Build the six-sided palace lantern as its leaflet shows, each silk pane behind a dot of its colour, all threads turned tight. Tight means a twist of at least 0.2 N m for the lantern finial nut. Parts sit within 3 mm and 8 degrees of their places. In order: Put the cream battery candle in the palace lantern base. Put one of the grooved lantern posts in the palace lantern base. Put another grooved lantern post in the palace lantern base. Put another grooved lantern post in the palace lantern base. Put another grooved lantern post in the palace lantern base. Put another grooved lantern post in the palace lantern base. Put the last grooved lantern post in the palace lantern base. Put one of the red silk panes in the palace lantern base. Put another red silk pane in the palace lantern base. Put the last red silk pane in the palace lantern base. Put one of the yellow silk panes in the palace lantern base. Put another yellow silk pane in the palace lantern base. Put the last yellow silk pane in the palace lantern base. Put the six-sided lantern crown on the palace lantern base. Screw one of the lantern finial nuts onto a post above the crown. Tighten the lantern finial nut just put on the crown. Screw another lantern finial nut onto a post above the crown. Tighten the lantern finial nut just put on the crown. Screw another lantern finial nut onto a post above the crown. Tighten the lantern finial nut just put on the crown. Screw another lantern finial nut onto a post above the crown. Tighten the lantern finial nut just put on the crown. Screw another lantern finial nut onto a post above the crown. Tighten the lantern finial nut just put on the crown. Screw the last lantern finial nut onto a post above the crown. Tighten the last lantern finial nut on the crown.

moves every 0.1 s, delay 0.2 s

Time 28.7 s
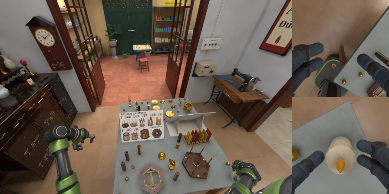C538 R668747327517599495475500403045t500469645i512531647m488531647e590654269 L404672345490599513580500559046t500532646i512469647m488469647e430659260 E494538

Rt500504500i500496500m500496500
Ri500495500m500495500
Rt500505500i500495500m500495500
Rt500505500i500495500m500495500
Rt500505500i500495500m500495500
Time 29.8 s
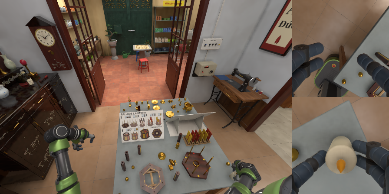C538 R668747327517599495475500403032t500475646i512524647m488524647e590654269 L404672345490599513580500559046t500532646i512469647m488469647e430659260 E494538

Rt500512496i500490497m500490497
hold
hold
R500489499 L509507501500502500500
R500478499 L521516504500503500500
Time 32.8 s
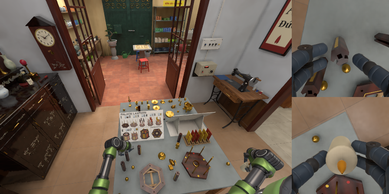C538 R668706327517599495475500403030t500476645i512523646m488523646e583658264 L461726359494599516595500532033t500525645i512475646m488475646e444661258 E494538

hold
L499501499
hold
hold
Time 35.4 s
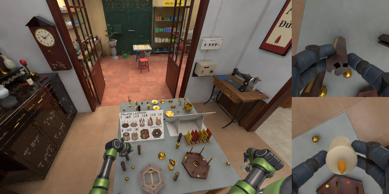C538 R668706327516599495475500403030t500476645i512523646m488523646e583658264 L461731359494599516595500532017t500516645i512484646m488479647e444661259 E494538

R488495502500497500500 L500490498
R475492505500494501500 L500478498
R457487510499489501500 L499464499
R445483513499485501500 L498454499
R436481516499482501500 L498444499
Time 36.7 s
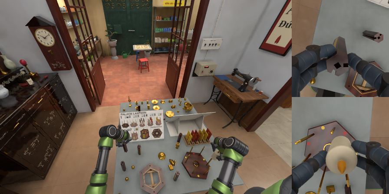C538 R615696344516599501527497404030t500476645i512523646m488523646e562663257 L461691359494598516595500532017t500516645i512485646m488480646e445660261 E494538

R474533511501493500500
R487533505
R494528501501498501500
R498517499
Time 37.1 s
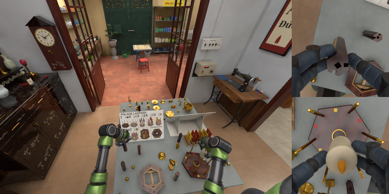C539 R604707349516599504537497407030t500476645i512523646m488523646e560664255 L461690359494599516595500532017t500516645i512484646m488480646e445660261 E494538

hold
R500501499
hold
hold
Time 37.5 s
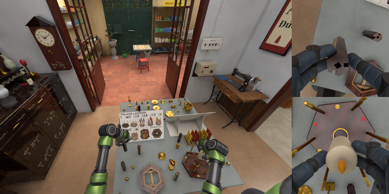C538 R603711349516599504538498408030t500476645i512523646m488523646e559664255 L461690359494599516595500532017t500516645i512484646m488480646e445660261 E494538

R500509499
R500519499
R500532498
R500539499
R500544499
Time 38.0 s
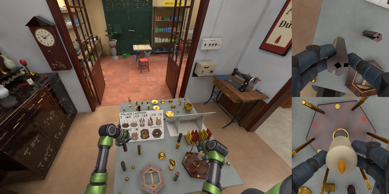C538 R604715349516599504538498408030t500476645i512523646m488523646e559664255 L461690359494599516595500532017t500516645i512484646m488480646e445660261 E494538

R500544499
R500538498
R500529498
R499517499
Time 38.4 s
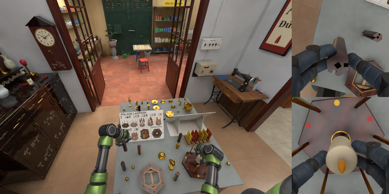C538 R604731349515599504538498408030t500476645i512523646m488523646e560664256 L461690359494599516595500532017t500516645i512484646m488480646e445660261 E494538

hold
hold
hold
R500499499
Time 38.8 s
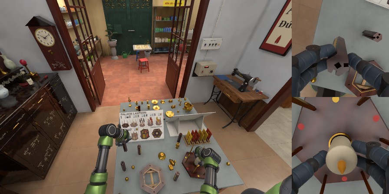C538 R604737349516599504538498407030t500476645i512523646m488523646e560663257 L461690359494599516595500532017t500516645i512484646m488480646e445660261 E494538

R500501499
R500503499
R499504499
R499504499
R499504499t500511497i500489497m500489497
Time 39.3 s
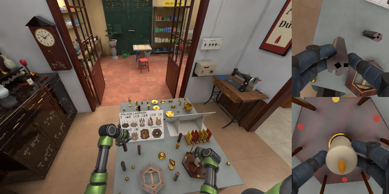C538 R604738349516599504538498407030t500476645i512523646m488523646e560663257 L461690359494599516595500532017t500516645i512484646m488480646e445660261 E494538

R500504499
R500504499
R500504499
R500505499
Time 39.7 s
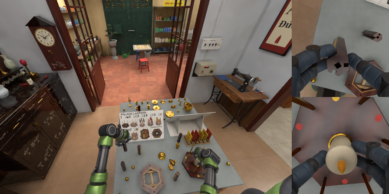C538 R604740349516599504538498408030t500476645i512523646m488523646e561663257 L461690359494599516595500532017t500516645i512484646m488480646e445660261 E494538

R499505499
hold
hold
hold
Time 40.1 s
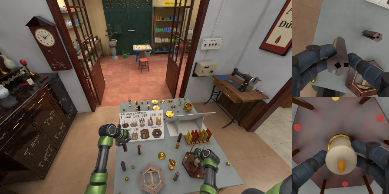C538 R604742349516599505538498407030t500476645i512523646m488523646e561663258 L461690359494599516595500532017t500516645i512484646m488480646e445660261 E494538

Rt500506499i500495499m500494499 L496489494500502500500
R500500499t500501500i500499500m500499500 L491478489500504500500
R500499499t500498500i500501500m500501500 L486465482500507500500
R500497499t500497500i500503500m500503500 L483458478500509500500
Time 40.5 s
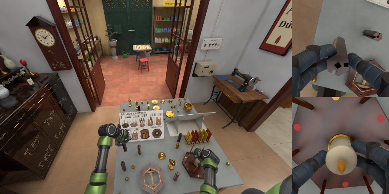C538 R604742349516599505538498407031t500476645i512523646m488523647e561663258 L460688358495598516595500531017t500516645i512484646m488480646e445660261 E494538

R500489499t500496500i500504500m500504500 L484461479500508500500t500491497m500512496
R499478499t500493500i500508500m500508500 L487469483500506500500t500490496i500504499m500513495
R499464498 L492482489t500489496i500505499m500514495
R499453499 L496491494t500491497i500504499m500512496
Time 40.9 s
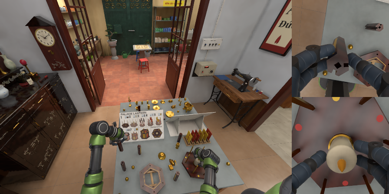C538 R604740349516599505538498408038t500472645i512527647m488527647e561663257 L455675352496598517597500522017t500516645i512484646m488480646e443660261 E494538

R500443499t500498500 Lt500493498i500502500m500511497
R498439499
R489439501499499500500 Lm500511496
R477446505499497500500 Li500503499
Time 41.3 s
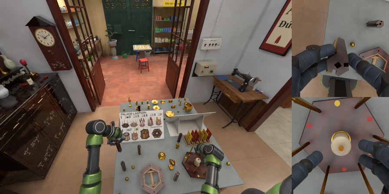C538 R604723349516599505538499408049t500467645i512533647m488533647e560664255 L454672350497598517598500521017t500517645i512484646m488480646e442660261 E494538

R458463509499493500500
R442481512498490500500
R431495514498489501500
R428500515498489501500 L499499499500501500500
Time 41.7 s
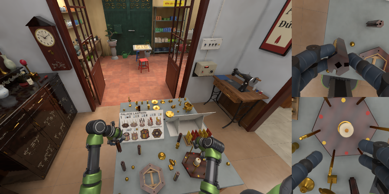C538 R592706352516599505544497410049t500466645i512533647m488533647e558664255 L454672350496598517598500521017t500517645i512484646m488480646e442660261 E494538

R428502515499488501500
R428503515499488502500
R428505515500488502500
R428506514500489502500
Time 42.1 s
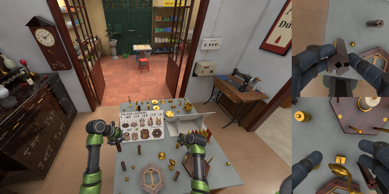C538 R567707358515599504556495418049t500466645i512533647m488533647e556664256 L454672350497598517598500520017t500517645i512485646m488480646e443660261 E494538

R428507513501489501500
R428506513501489501500
R428506513501489501500
R428507512501489502500
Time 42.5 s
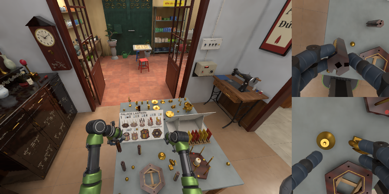C538 R542709363513599506567496426049t500466645i512533647m488533647e553663260 L454672350497598517598500520017t500517645i512485646m488480646e443660261 E494538

R428507512502489501500
R428507512502489501500
R428507512502489501500
R429507511503490501500
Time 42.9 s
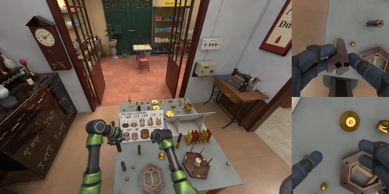C539 R516712368512599509576497435049t500466645i512533647m488533647e547661268 L454672350497598517598500520017t500517645i512485646m488480646e443660261 E494538

R432508511503491501500
R438510509503491501500
R457515506
R476518502
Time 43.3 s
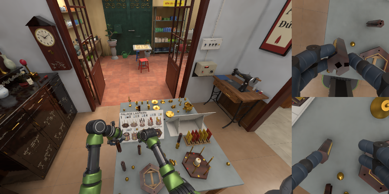C539 R492715372511599513583499444049t500466645i512533647m488533647e539657276 L454672350497598517598500520017t500517645i512485646m488480646e443660261 E494538

R492515500501499501500
hold
hold
hold
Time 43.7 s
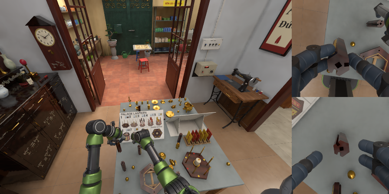C539 R486720373510598514585499447049t500466645i512533647m488533647e536656279 L454672350497598517598500520017t500517645i512485646m488480646e443660261 E494538

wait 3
R501499499 L501499499
R502499499 L502499499
hold
hold
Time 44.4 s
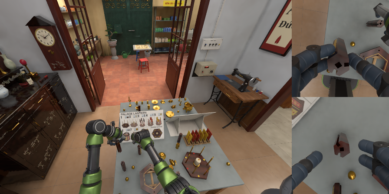C539 R486720373509598515585500447049t500466645i512533647m488533647e536656279 L454672350497598517598500520017t500517645i512485646m488480646e443660261 E494538

hold
R500507499500499500500t500503500i500496500m500496500
R500515498500498500500t500504500i500495500m500495500
R501521498t500504500i500495500m500495500
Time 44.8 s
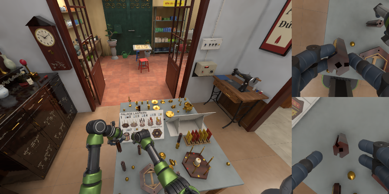C539 R486721373509598515585500447048t500467645i512532647m488532647e536656279 L454672350497598517598500520017t500517645i512485646m488480646e443660261 E494538

R501522499500499500500t500504500i500495500m500495500
R501520499500499500500t500501500i500499500m500499500
R501517499t500505499i500496499m500495499
R501511498t500501500i500499500m500498500
